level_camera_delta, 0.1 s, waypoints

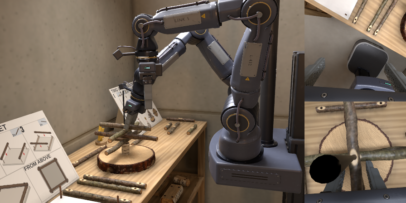R -106 364 1297, -33 93 15, 39 0 92, 38. L -18 193 956, 0 100 0, -4 0 100, 110. Base. Camera 535, 0 20 98, 100 2 0

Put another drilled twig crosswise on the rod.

R540460540500487500500 L500500501 B500500500
